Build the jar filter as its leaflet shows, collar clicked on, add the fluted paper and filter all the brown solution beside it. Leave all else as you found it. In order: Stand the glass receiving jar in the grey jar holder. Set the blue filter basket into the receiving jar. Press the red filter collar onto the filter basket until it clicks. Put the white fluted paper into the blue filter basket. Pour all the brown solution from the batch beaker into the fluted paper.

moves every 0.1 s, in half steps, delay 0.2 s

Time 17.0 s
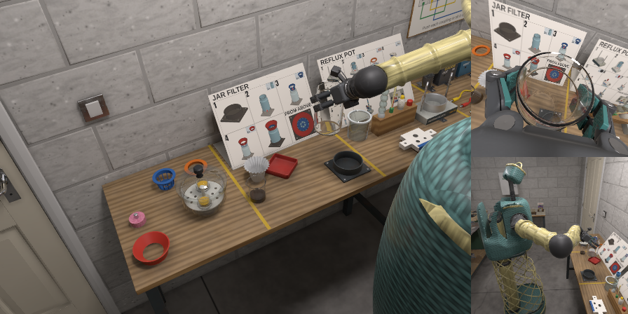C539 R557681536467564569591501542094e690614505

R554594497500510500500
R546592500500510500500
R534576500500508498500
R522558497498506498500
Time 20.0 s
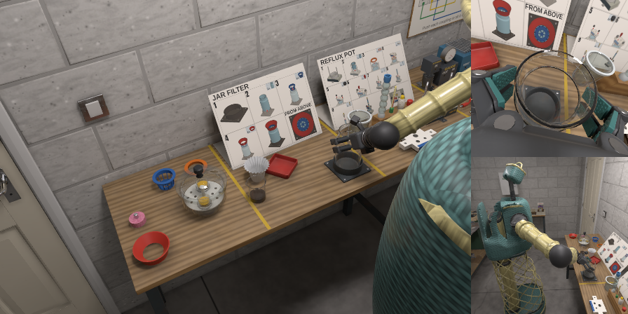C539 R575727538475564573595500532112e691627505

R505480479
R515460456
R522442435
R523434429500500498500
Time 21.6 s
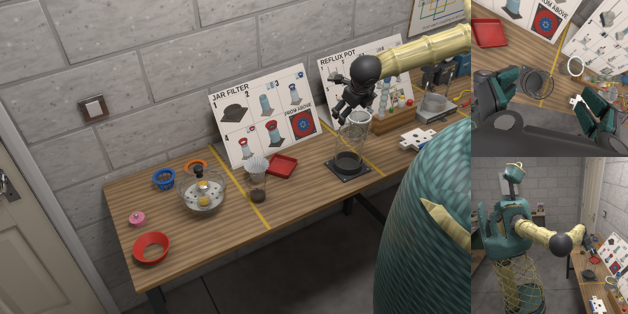C539 R573690535505589545584472547106e689612505

R409480548483500480500
R400490543486500488500
R396498535491502493500e374480528
R395506529494502499500
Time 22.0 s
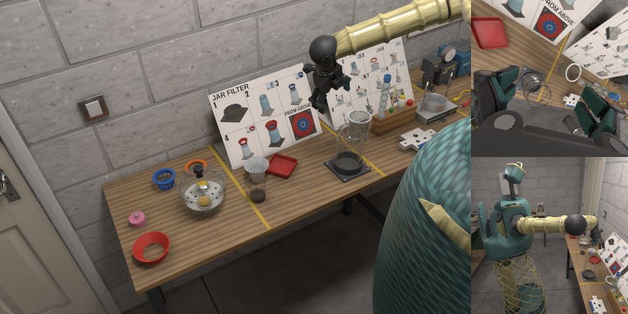C539 R556684546521593531578465552106e661596514

R392514521496500502500
R391516517499498504500
R390518510501498506500
R392520505501500508500
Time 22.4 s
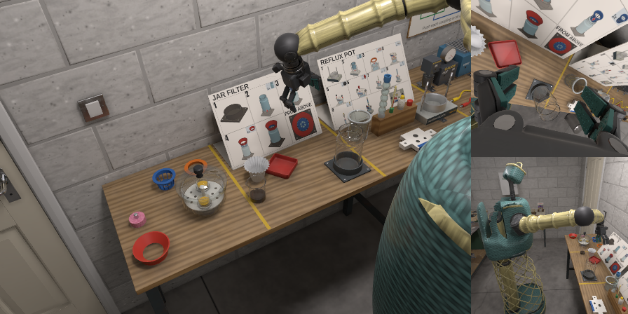C539 R536686551523594526577466553106e635593519

R392522503501498510500
R391524499501496510500
R393528495501496512500
R392528491501496512500
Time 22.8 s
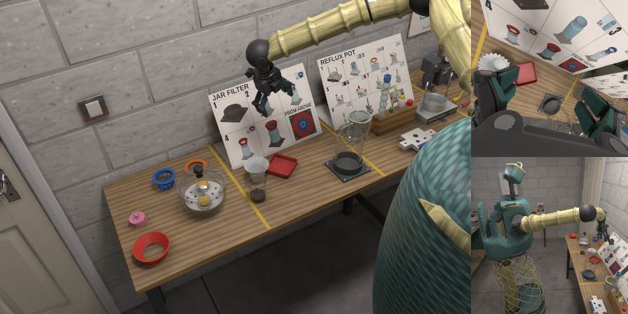C539 R509691553518595525578470555106e613595520

R394528487503496512500e423532493
R395528485504496514500
R395530481504496514500
R397530479504494514500
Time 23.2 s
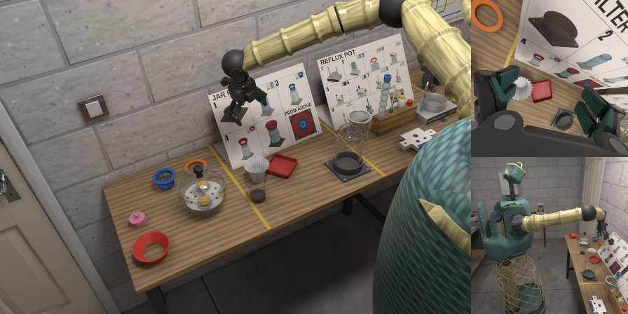C539 R488696551512596526579475556106e594601519

R396532475504494514500
R398532472504494516500
R399534468502494516500
R401534466502494516500
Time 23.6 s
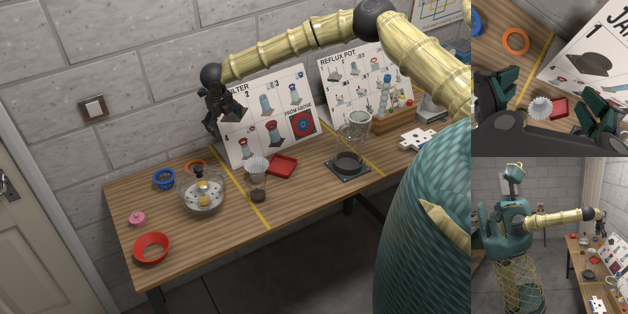C539 R463704546501596527579482559106e577608516

R401534464504492516500
R405536461504492516500
R406538457504492516500
R408540455502494516500
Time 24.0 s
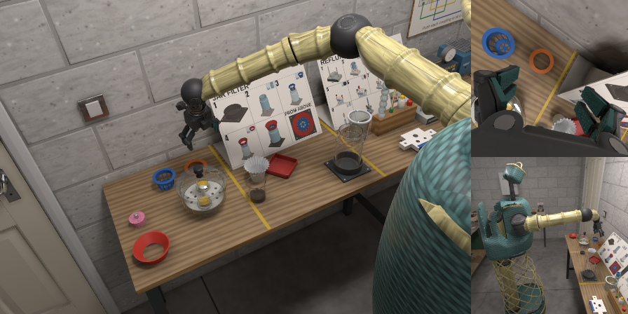C539 R444710540492596528578489562106e561615510

R408540453502494516500
R412538454504492514500
R427532461503492512500
R446522472501496510500
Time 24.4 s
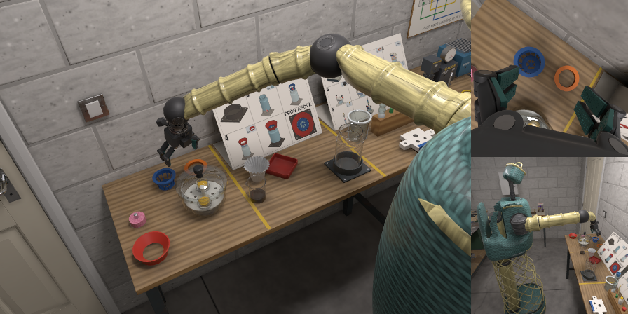C539 R421720529480594528575496566106e547624503

R470514486501498508500
R487506496
hold
hold
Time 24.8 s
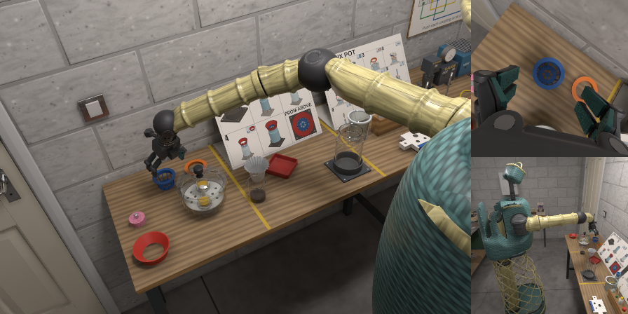C539 R411724523474592528573500568106e539631496

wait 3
R502500500
hold
R500500500
hold
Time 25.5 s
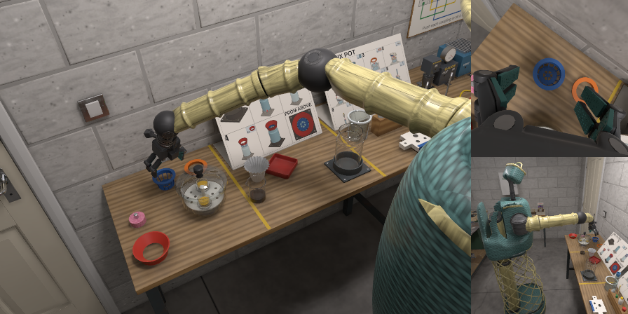C539 R410724523473592528573500568106e539631496

R500500500
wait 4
R493522505
R483544512
R478562519
R477566523
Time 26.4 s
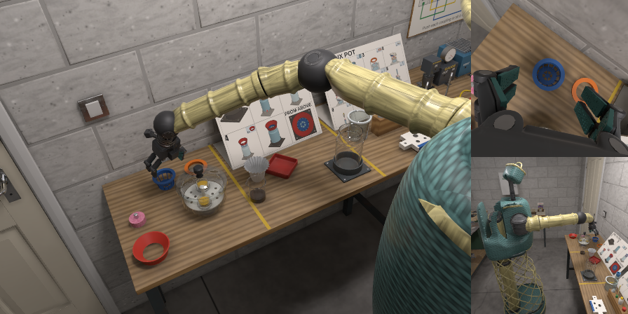C539 R410726524473592528573500568106e538632496

R480566519
R484556516502500502500
R485544512
R489532509
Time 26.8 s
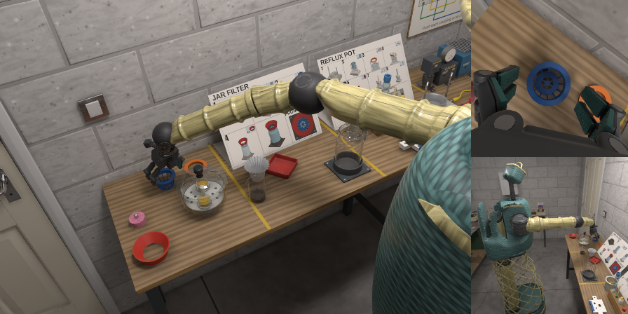C539 R406738528474593528573500568106e531645489

R495518507
hold
hold
R500498500500500500468
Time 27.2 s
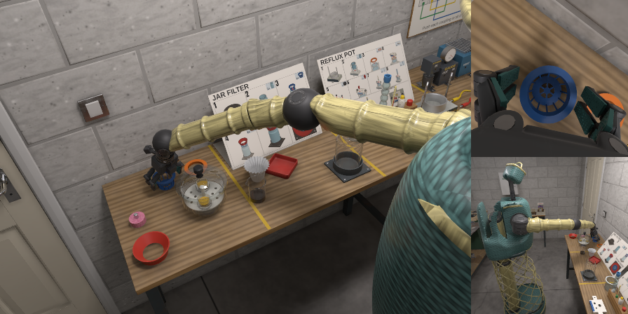C539 R403748530474592528573500568106e527653484

hold
hold
hold
R500500500
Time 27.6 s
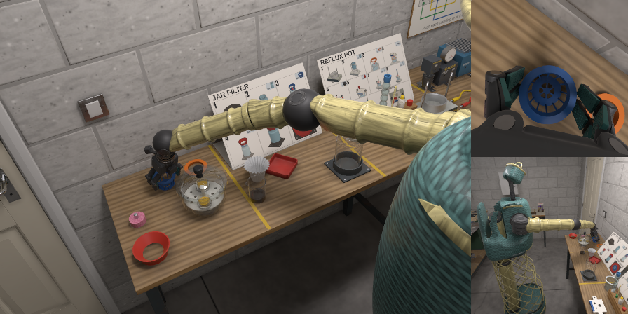C539 R403747530473592528573500568085e527653484

hold
hold
R500470500
R502438500
R512410501500502500500
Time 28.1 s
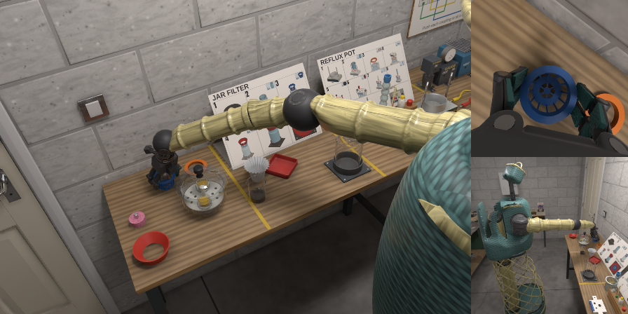C539 R403747530473592528573500568084e527653484

R528398501500504500500
R540394501500504500500
R549396502498506500500
R555400501498508498500
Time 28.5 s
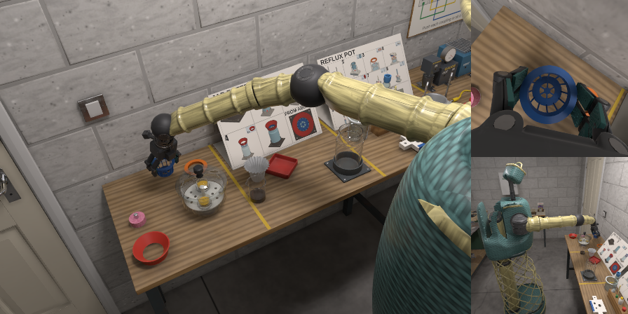C539 R407728531473592530574500567084e533639492

R559402501498508498500
R569412502498508498500
R583424504498508498500
R597446504498508498500
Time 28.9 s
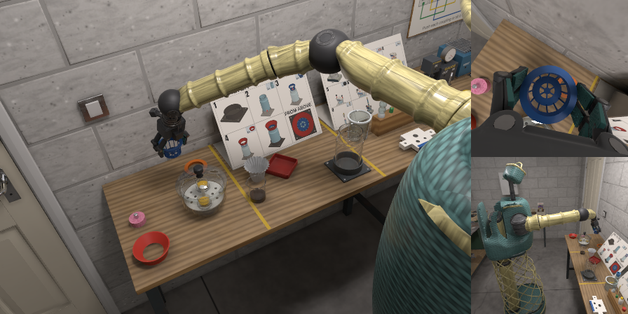C539 R419707531474592531578500563084e546621502

R605464505498508498500
R611482504498508498500
R613494504498508498500e601476538
R615500504498508498500
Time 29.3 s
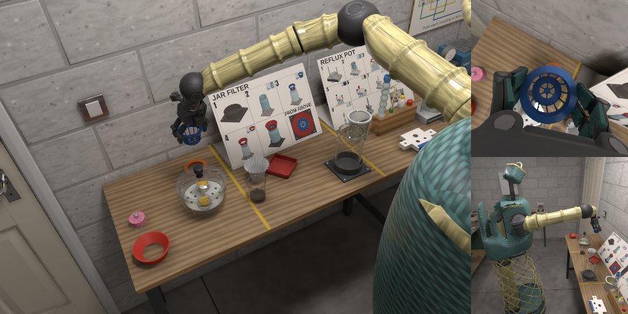C539 R437697531476592532581500559084e565607510

R616502506498508498500
R615500504500508498500
R613500502500508498500
R613500504500508498500
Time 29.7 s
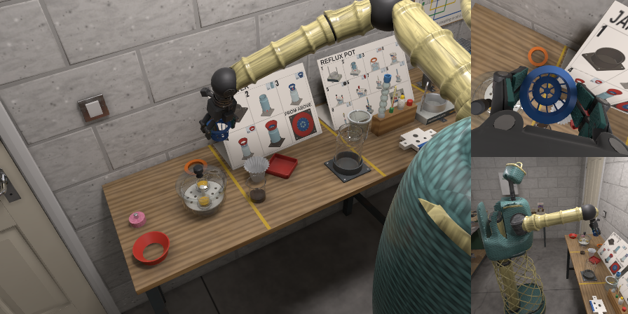C539 R461696533478592533584501554084e587602518

R613502504498506498500
R613500504498506498500e606500509
R615500504498508498500e605504505
R615500504500508498500e607504501
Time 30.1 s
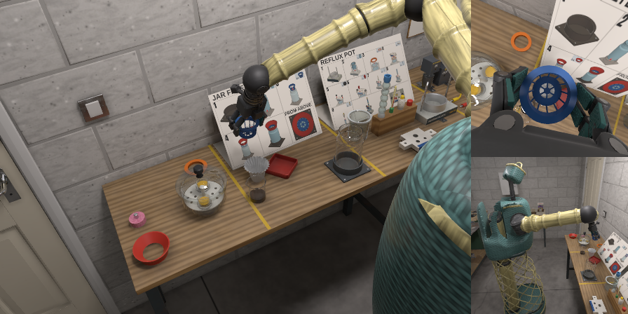C539 R485696533479592535587501550084e609599521

R613500504500508498500
R613502504500508498500
R613502504498508498500
R615500504500508498500
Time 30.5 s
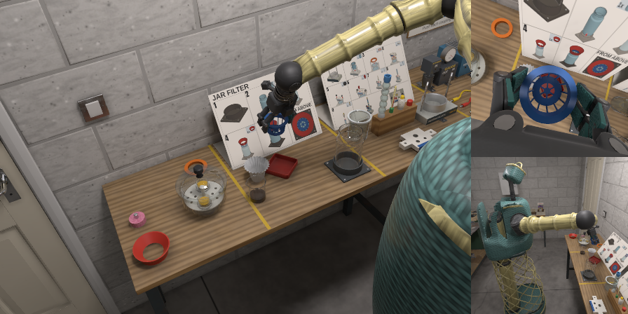C539 R510696534481592535589501545084e632599521

R613500504500508498500
R613500504500508498500
R613500504500508498500e621542467
R613500504500508498500e620544459
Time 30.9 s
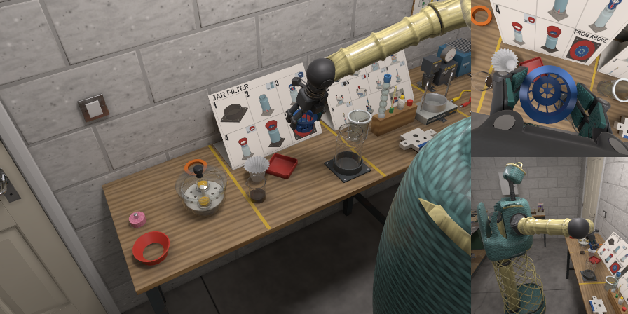C539 R534696535483592536591501540084e657602517

R613502504500508498500e617550453
R611500502500508498500e614554446
R603502503500508498500
R575510503500506500500
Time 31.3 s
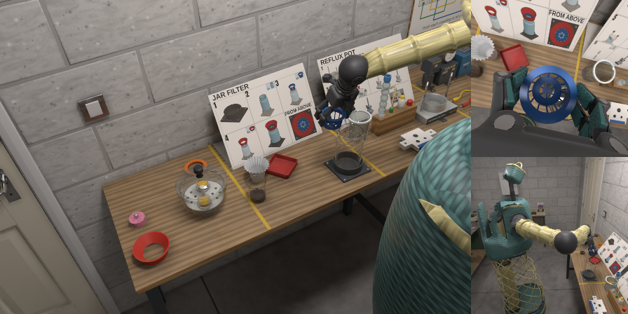C539 R558696536486592537593500536084e683612508

R545518503500504498500
R518520500500502498500
R504514500
hold
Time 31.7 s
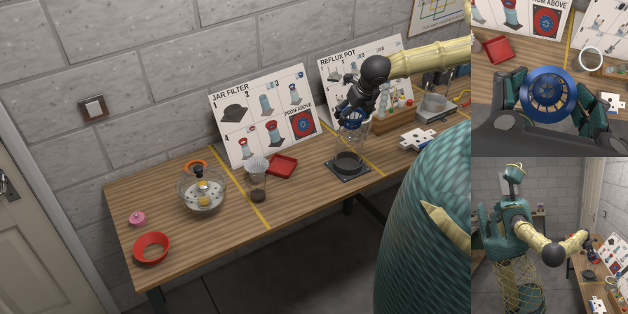C539 R576699536487592537595500531084e699622499

R500500498
hold
hold
hold
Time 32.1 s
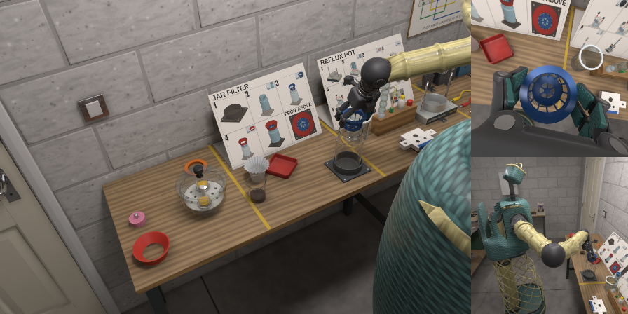C539 R576700536488592537595500531084e700622499

hold
hold
R498498496
hold
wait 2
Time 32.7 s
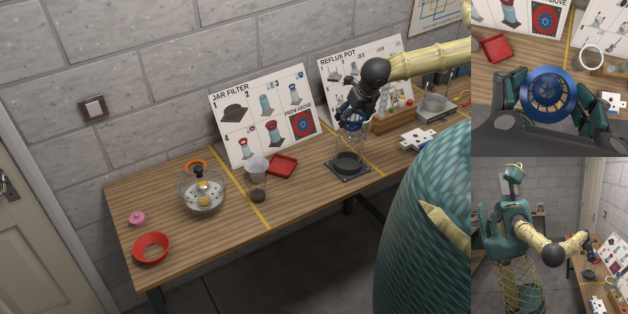C539 R576700536488592537595500531084e699622499

R496518499
R494536499
R494546499
R496546499
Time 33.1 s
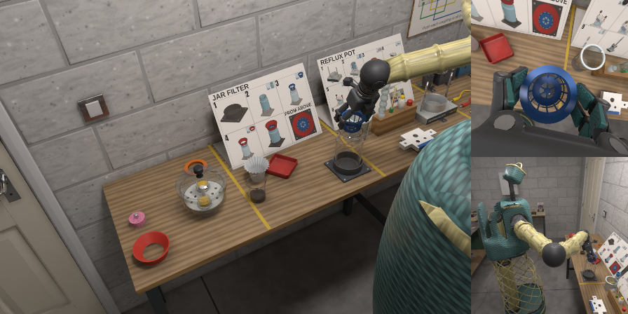C539 R575702536488592537595500531084e699622499

R500540498
R500532498
R500526498
R500518500
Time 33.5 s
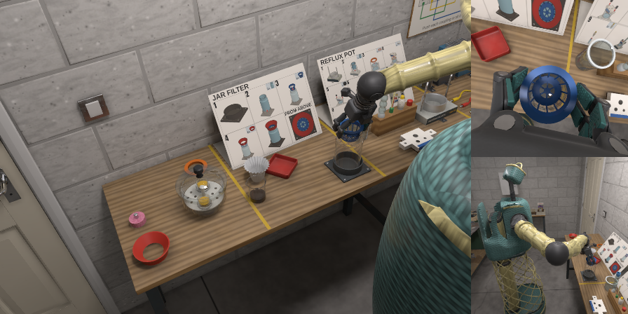C539 R575712536488592537595500531084e695622502

R500508500
hold
hold
R500500498500502500518
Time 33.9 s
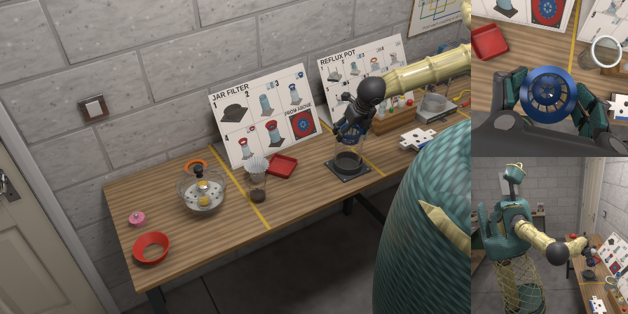C539 R575715536487592537595500531084e695622502

hold
hold
hold
hold
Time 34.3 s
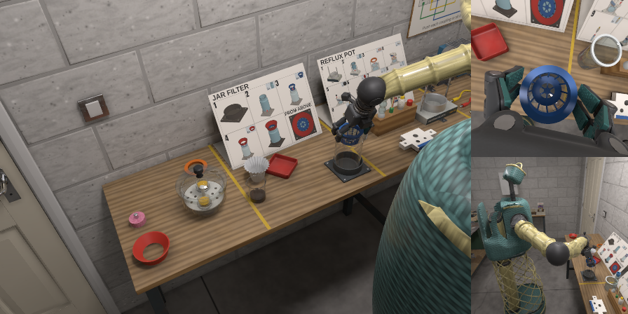C539 R575715536488592537595500530102e695622502

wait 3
R503472490
R503444477500498500480
R498418468502494498500
R488404465503486496460
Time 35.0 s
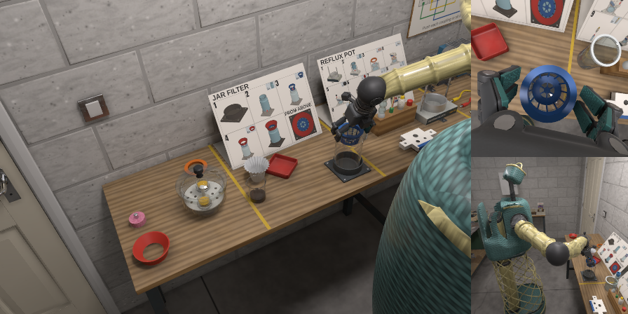C539 R575713535488592537595500530102e696622502

R468400468507478493462
R450406470509472491460
R428428469509468491481e442446533
R409450467509468491500
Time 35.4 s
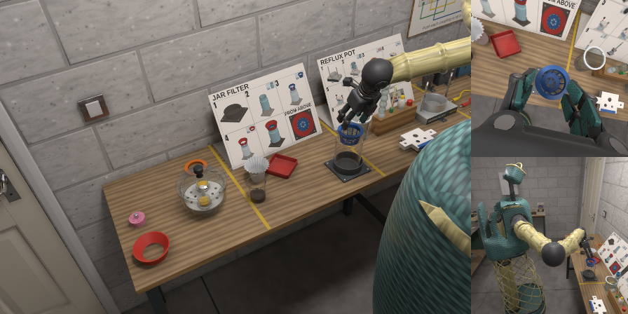C539 R572694529486591539592497540046e698620499

R399476464509468491500
R393492465509468493500
R393498465509470493500
R393498467509470493500
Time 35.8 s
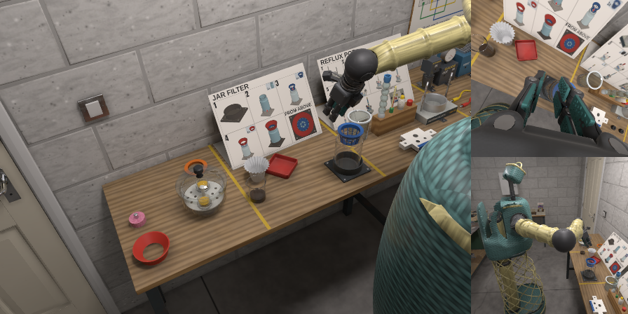C539 R557683523483590541581489557028e681606508

R393500467509468493500
R393500465507470495500e386466520
R393498465507470495500e385470514
R395500465509470493500e384474510
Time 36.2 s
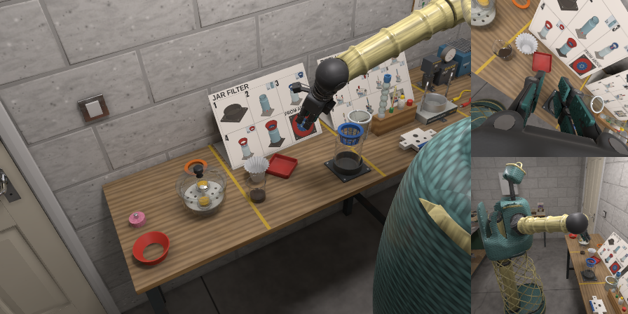C539 R532683515479588543563478575028e655594515

R394498461509468493500
R396498454509468493500
R401498446509468495500
R404498439509470495500
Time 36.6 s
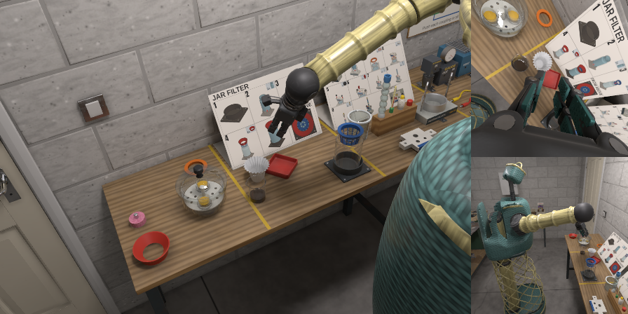C539 R509683507474586543543470585028e629588518

R411498434509470495500e397486484
R415498430509470493500e401488482
R418500425509468493500
R420498421509468493500
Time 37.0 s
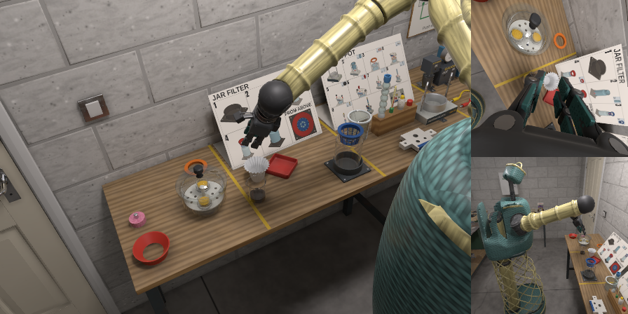C539 R488682495469585543522462590028e605583515

R421500419507470493500
R419498419507470493500
R422500421509470493500
R422502421509468495500e412500460
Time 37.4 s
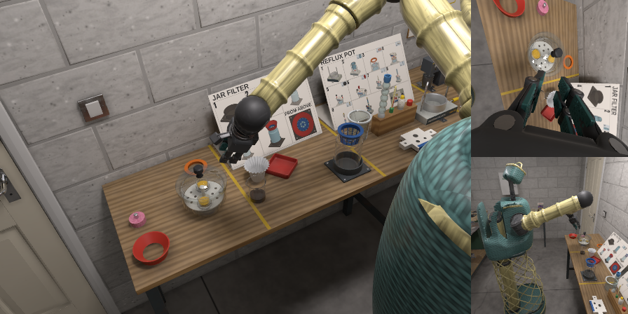C539 R472682480465584541501456590028e583580509

R422514423509468493500e415510462
R422526427509466493500
R425546435509466493500
R433564444509466493500
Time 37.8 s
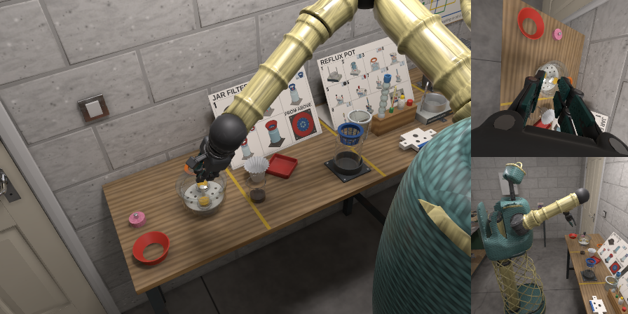C539 R453683461461584538475451583028e563579500

R442582455509466493500
R451590466509466493500
R456596473509468493500
R458600473507470495500
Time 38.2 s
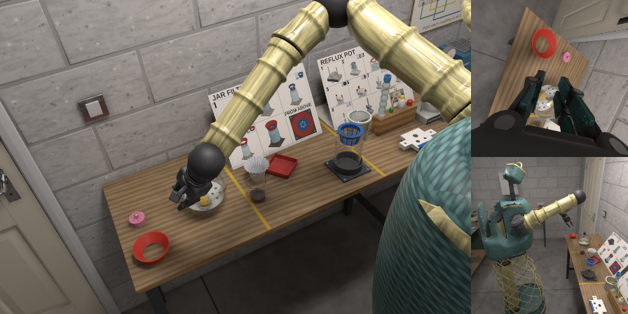C539 R438696449457584534452448571028e545586491

R459600475507470495500
R461596477509470495500e450564474
R468580482507476495500e461558479
R478560487505482495500
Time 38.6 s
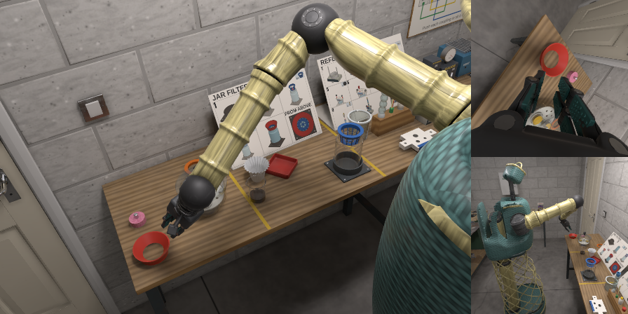C539 R430715443455584529437447557028e532599485

R487536494504488498500
R494516497
hold
hold
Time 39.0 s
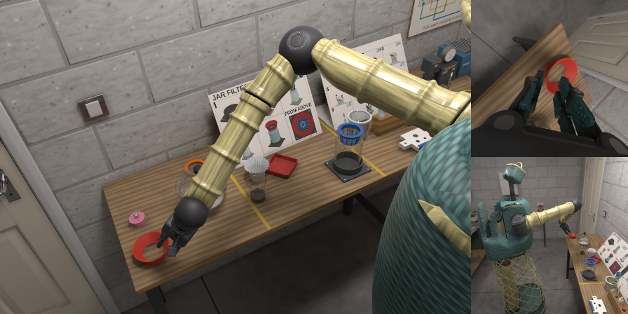C539 R423731440454585526426447542028e525608481

hold
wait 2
R502502500
hold
hold
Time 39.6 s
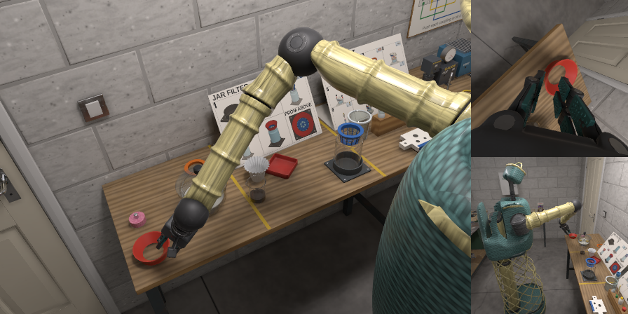C539 R422732439454585526426447541028e525609481

hold
R493524509
R482550518
R472562522
R468558518
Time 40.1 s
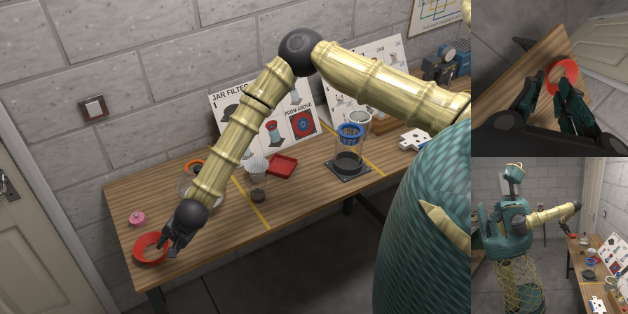C539 R422732440454585526426447541028e525610481

R473548513
R481536510
R489518507
hold
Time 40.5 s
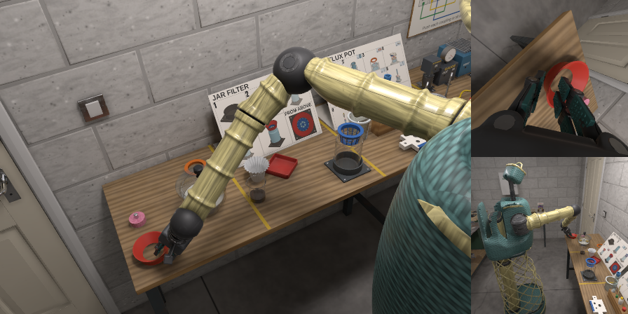C539 R416747444454585526426447541028e521621479

hold
R502498498500500500472
hold
hold
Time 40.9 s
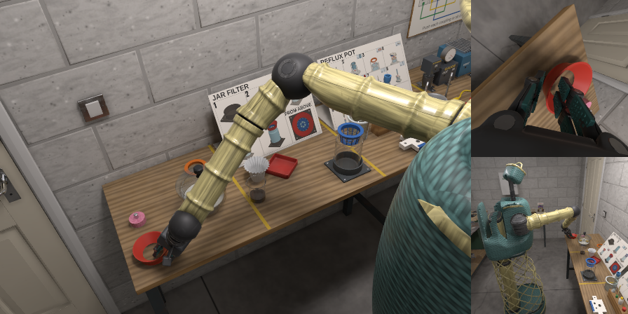C539 R415749445454585526426447541028e521623478

hold
hold
hold
R500470500
R502440502
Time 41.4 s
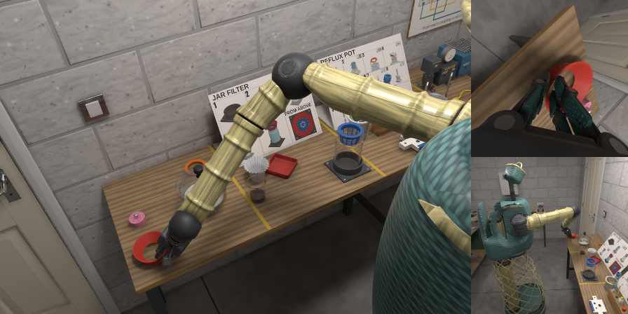C539 R415749445454585526426447541012e521623478

R511412507500502500500
R524400511500506500500
R534396516500508500500e542424527
R541398521500510500500e546424527
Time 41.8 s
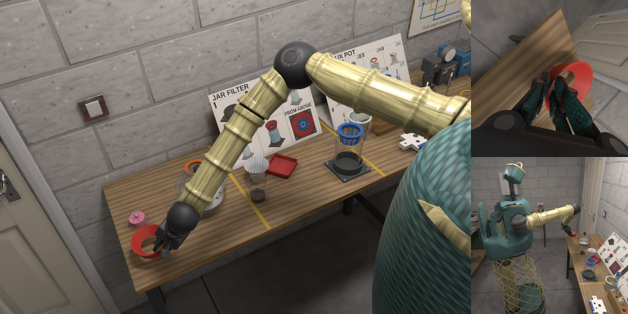C539 R416738446454585526426447542012e523614480

R545402525500512500500
R549404524500512498500
R560412527500512498500
R571422534500514498500
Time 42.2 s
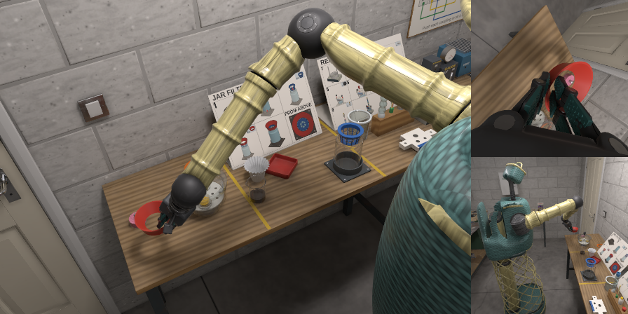C539 R424716450455584529430446547012e533597485

R584440540500514500500
R592458545500514500500
R599478548500514498500
R601492550500512498500e580480541
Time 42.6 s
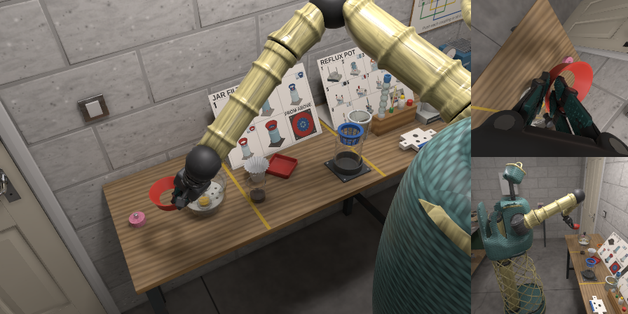C539 R439699457458585533434447553012e547582491

R601500550500512498500e582488542
R601502548500512498500e579490537
R601500550502512498500e581490534
R603500550502512500500
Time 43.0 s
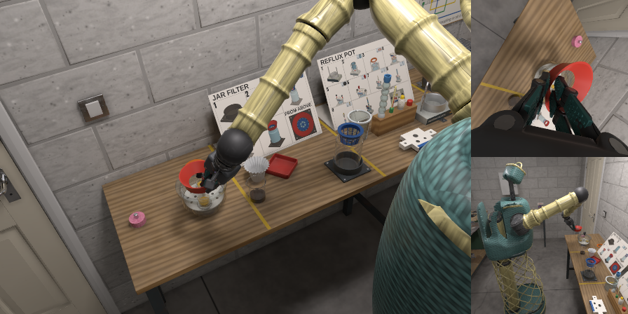C539 R460696467461585536439447559012e564577499

R603502548500512500500
R601502548500514498500
R601500550500514498500
R601500548500512498500
